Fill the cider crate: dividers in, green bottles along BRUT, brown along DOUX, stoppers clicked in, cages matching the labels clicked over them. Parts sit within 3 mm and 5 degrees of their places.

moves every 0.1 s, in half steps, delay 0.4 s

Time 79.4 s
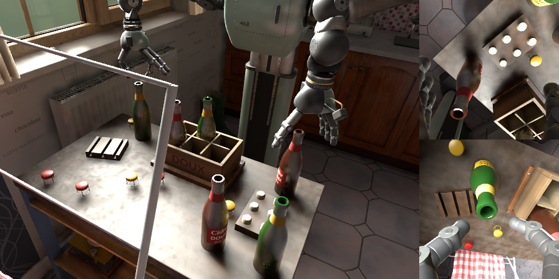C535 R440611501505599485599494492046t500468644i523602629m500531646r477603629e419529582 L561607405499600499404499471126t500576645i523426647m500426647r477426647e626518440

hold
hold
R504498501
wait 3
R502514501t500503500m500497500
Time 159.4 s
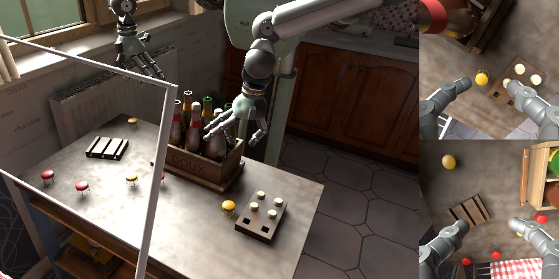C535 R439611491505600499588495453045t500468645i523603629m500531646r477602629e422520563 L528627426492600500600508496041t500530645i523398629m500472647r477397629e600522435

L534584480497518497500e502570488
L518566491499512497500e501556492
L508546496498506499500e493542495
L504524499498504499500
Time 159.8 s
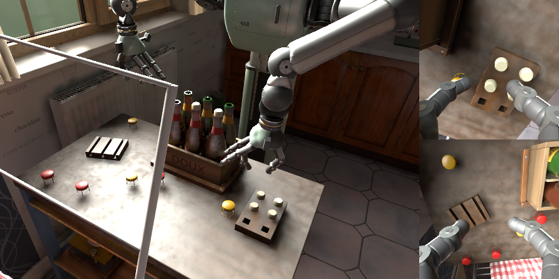C535 R440610491505600499588495453045t500468645i523603629m500531646r477602629e422520563 L541645417495600501598505479041t500530645i523398629m500472647r477397629e607533432

L501506503500502500500
hold
hold
hold
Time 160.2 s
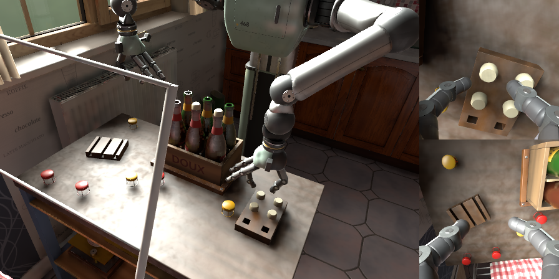C535 R439611491505600499588495453045t500468645i523603629m500531646r477602629e422520563 L544658415497600500596503472041t500530645i523398629m500472647r477397629e608545430

hold
L499498502
hold
L499498502
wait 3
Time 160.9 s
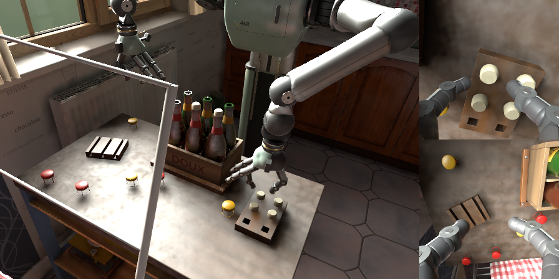C535 R439611491505600499588495453045t500468645i523603629m500531646r477602629e422520563 L544659415497600500596503471041t500530645i523398629m500472647r477397629e608546430

L502512501t500496500m500504500
L502526501t500495500m500506500
L502530501t500495500
L502526501497500501500t500495500m500506500
L502516501t500495500m500506500
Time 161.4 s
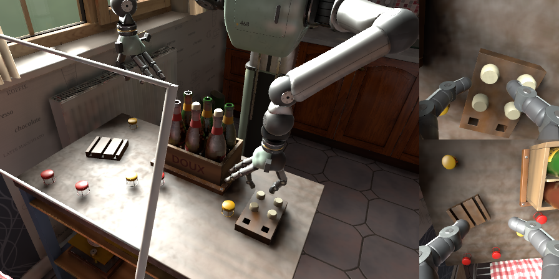C535 R439611492505600499588495453045t500468645i523603629m500531646r477602629e422520563 L544659415497600500596503471041t500530645i523398629m500472647r477397629e607546430

Lt500497500m500501500
Lt500496499i500501501m500506498r500502502
Lt500492498i500505504m500511496r500505504
Lt500490497i500506505m500515495r500506505
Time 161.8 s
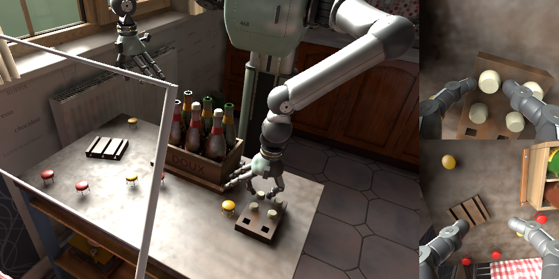C535 R439611491505600499588495453045t500468645i523603629m500531646r477602629e422520563 L544665415497600500596503471030t500525645i523398629m500477647r477397629e606550429

Lt500490497i500506505r500506505
Li500506505r500506505
Li500507505r500506505
L501496503i500507505r500507505
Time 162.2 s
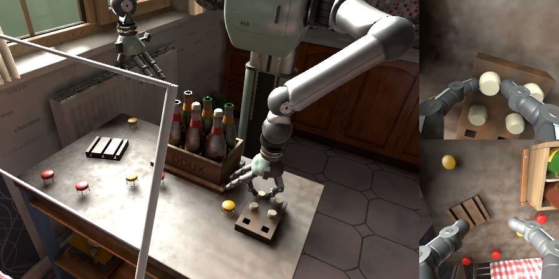C535 R439611492505600499588495453045t500468645i523603629m500531646r477602629e422520563 L544666415496600499596503471022t500522645i523400631m500482646r477400631e606550429

L501480503i500507504r500507504
L502460501i500507504r500506504
L497442501i500507504r500506504
L490426503i500507504r500507504e499458504
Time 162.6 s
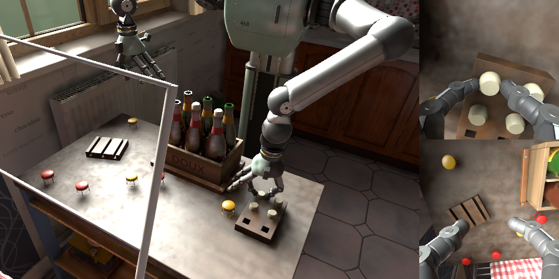C535 R439611491505600499588495453045t500468645i523603629m500531646r477602629e422520563 L544666415496600499596503471021t500521645i523408637m500483646r477407637e606550429

L474414508501502498500i500507504r500503502e483452505
L456406510501504498500e470450506
L442410514501504498500r500501500e457452508
L433412517500504500500r500499499e445454510
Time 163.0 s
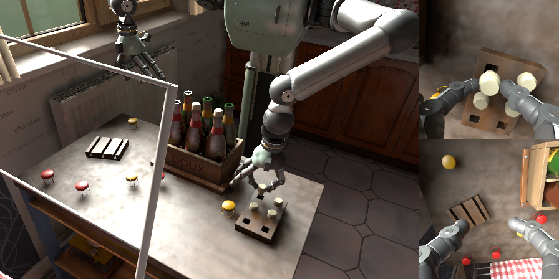C535 R440611491505600499588495453045t500468645i523603629m500531646r477602629e422520563 L543656415496600499596504471021t500521645i523416642m500482646r477414642e608546430

L427418521500504500500
L426422525501506498500r500502501
L425424531501506498500
L429424534500504500500
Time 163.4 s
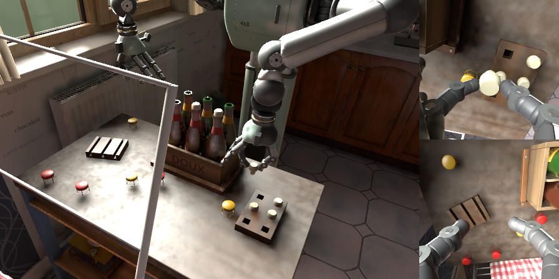C535 R439610491505600499588495453045t500468645i523603629m500531646r477602629e422520563 L533637418497600499595503468021t500521645i523421645m500482646r477418644e604535431

L430426543500504500500e435450534
L434428549500506500500e432442542
L436430560500506500500e436448543
L442438569500506500500e443450548
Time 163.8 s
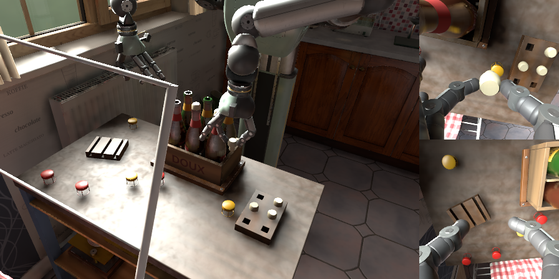C535 R439611491505600499588495453045t500468645i523603629m500531646r477602629e422520563 L516620424497600500594502465021t500521645i523422645m500482646r477419644e590527435

L447448579500506500500e445458548
L452456587500506500500e451470542
L457470597500506500500
L464482602500506500500
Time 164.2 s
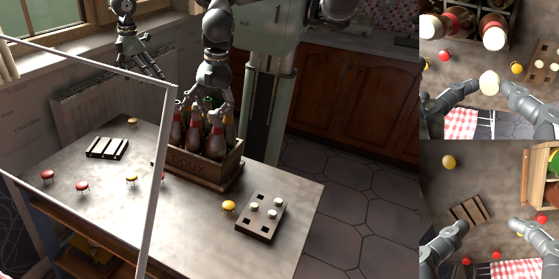C535 R439611492505600499588495453045t500468645i523603629m500531646r477602629e422520563 L502605436498600500592502461021t500521645i523422645m500482646r477419644e578515443

L470498604501506498500
L472508603
L476518591500504500500
L482522574500504500500
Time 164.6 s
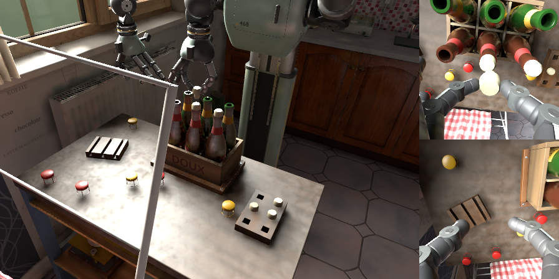C535 R439611492505600499588495453045t500468645i523603629m500531646r477602629e422520563 L491597455498600499590501457021t500521645i523422645m500482646r477419644e567508452

L492524546502504501500
L498522523
L501514509
Ri500506495 L502506505500502500500r500500499
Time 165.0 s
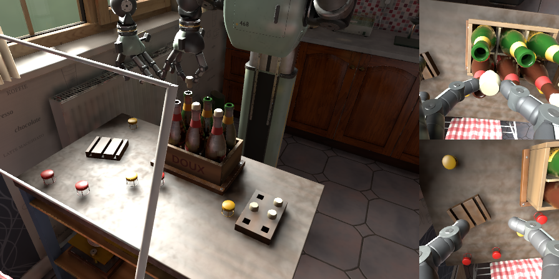C535 R439611492505600499588495453045t500468645i523603629m500531646r477602629e422520563 L485600476499600499589500454021t500521645i523422645m500482646r477419644e558509458

Ri500507495
Ri500507494
Ri500510491 L504502501
Ri500513488 L504514499
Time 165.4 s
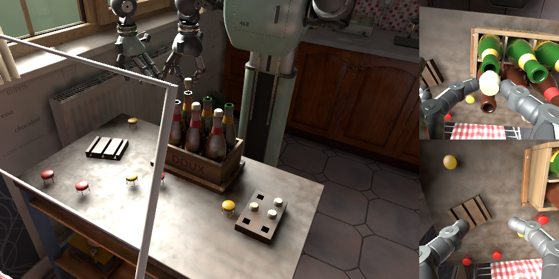C535 R439611492504600499588496453045t500468645i523595635m500531646r477602629e422520563 L484603480498600500588501453021t500521645i523422645m500482646r477422646e555511459

Ri500515486 L506526500500502500500e492510499
Ri500514487 L504532499
Ri500516485 L504532501
Ri500519483 L506524502
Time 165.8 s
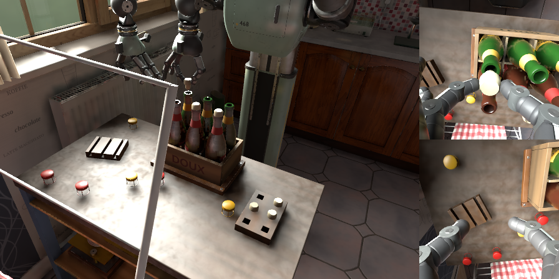C535 R439611492504600499588496453045t500468645i523596635m500531646r477602629e422520563 L484604481498600500588502453021t500521645i523422645m500482646r477423645e555511459

hold
Ri500526477
Ri500523480
Ri500524479 L504506501
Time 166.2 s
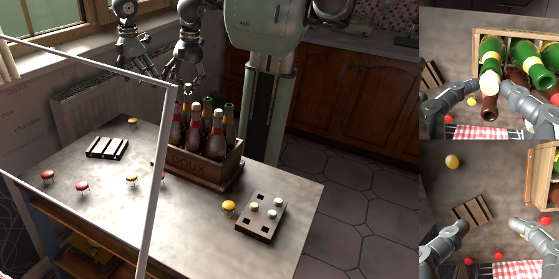C535 R439612492502600500588498453045t500468645i523588640m500531646r477602629e422520562 L484608481496600500588504452021t500521645i523422645m500482646r477417642e555513457

Ri500523479 L501498503497500490500
Ri500525476 L501490503498500489500
Ri500525475 L501484503498500489500
Ri500524475 L502484501498502489500
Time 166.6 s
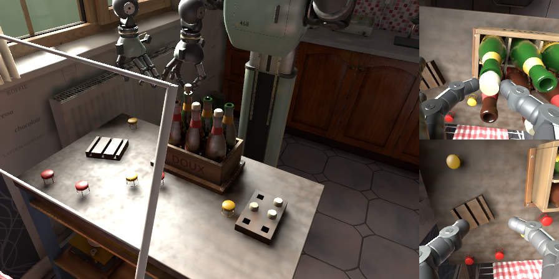C535 R439612492501600500588499453045t500468645i523590639m500531646r477602629e423520562 L484608481495600501588505452021t500521645i523422645m500482646r477417642e556514456

Ri500523475 L502492501
Ri500522475
Ri500522474
Ri500522473
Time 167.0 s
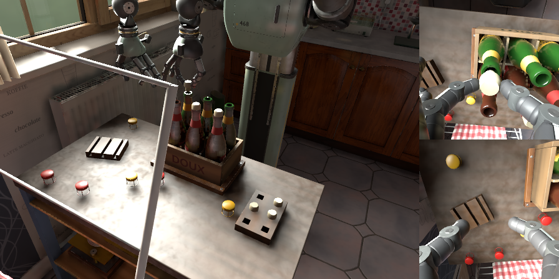C535 R439612492502600500588499453045t500468645i523597634m500531646r477602629e423520562 L484605481498600500588502453021t500521645i523422645m500482646r477423645e555512458

Ri500523472 L503508503
Ri500523472 L504518501499500496500
L506530502501500498500
Ri500525469 L506536500
Ri500526468 L504536499
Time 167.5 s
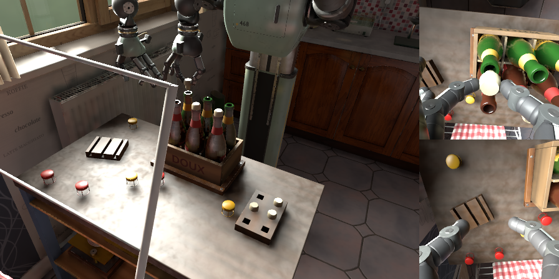C535 R439612492502600500588499453045t500468645i523600631m500531646r477602629e422520562 L484604481499600500588501452021t500521645i523422645m500482646r477426646e554511459

Ri500529465 L504528501
hold
Ri500530464
Ri500531463
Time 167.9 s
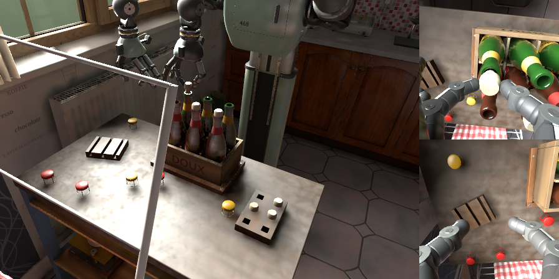C535 R438612492500600501588500453045t500468645i523595635m500531646r477602629e423519561 L484607481496600500588504453021t500521645i523422645m500482646r477420643e555513457

hold
L501510503496502486500
Ri500531462 L501502503
Ri500531461 L501494504495502483500
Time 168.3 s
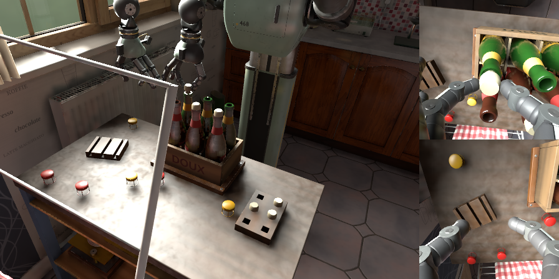C535 R438612492499600501588501453045t500468645i523595635m500531646r477602629e423519561 L484608481495600501588505453021t500521645i523422645m500482646r477419643e556514456

Ri500531460 L501490504496502482500
Ri500529462 L501496504
Ri500528462 L501504503
hold
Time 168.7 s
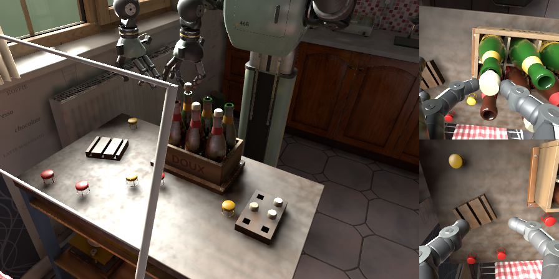C535 R438612492499600501588501453045t500468645i523597634m500531646r477602629e423519561 L484607481496600500588503453021t500521645i523422645m500482646r477421644e555514457

hold
Ri500526463
Ri500526463 L503518503
Ri500526462 L506530502499502496500
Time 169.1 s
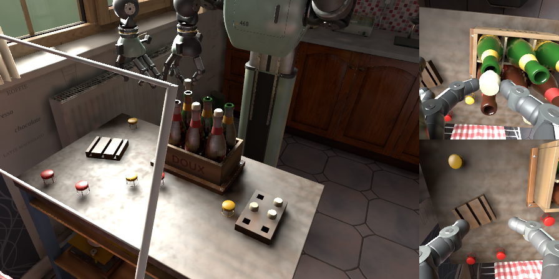C535 R438612492500600501588501453045t500468645i523601631m500531646r477602629e423519561 L484604481500600499588500452021t500521645i523422645m500482646r477426646e553512460

L506538500501502496500e487516502
L506538500
Ri500525463 L503530503
Ri500517473
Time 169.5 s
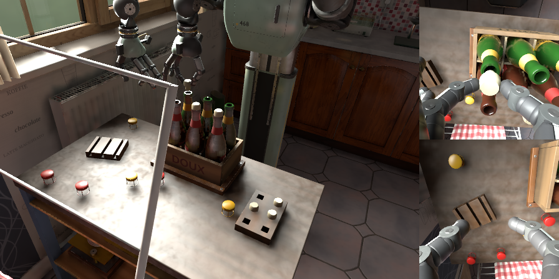C535 R438612492499600501588501453045t500468645i523601630m500531646r477602629e423519561 L484604481500600499588500452021t500521645i523422645m500482646r477426646e553512460

Ri500516472
Ri500516473 L499500504
Ri500515475
Ri500514477 Lt500496499m500507498r500495498
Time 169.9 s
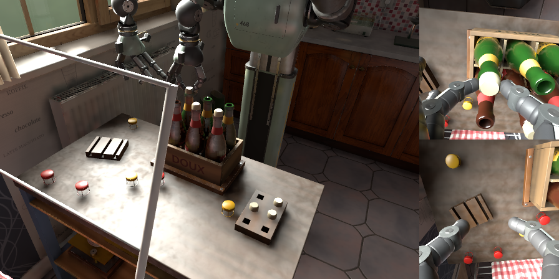C535 R439611492503600499589497454045t500468645i523612619m500531646r477602629e422519562 L485611480500600500588500453021t500521645i523422645m500482646r477433649e553515458

Ri500513479 L499502504t500501500m500501500r500500499
Ri500512481 L499504504m500499500r500500499
Ri500511483 Lt500501500r500498499
Ri500510485 L501502503t500501500m500499500r500497499
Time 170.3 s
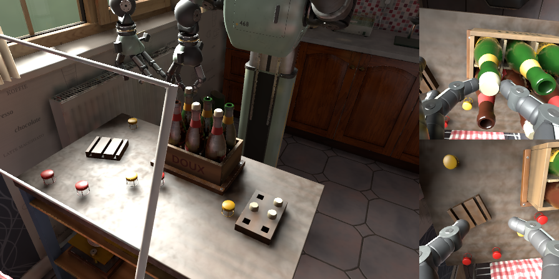C535 R439611492505600499588495454045t500468645i523612619m500531646r477602629e422520564 L485611480501600500588499453021t500521645i523422645m500482646r477432649e553515459

Ri500509486 L501502503t500502500i500498499m500499500r500493498
Ri500508488 L503500503t500505500i500494497m500494500r500487496
Ri500507490 L501496503500500500500t500508500i500486492m500490500r500480492
Ri500506492 L501482503t500506500i500483489m500492500r500469484
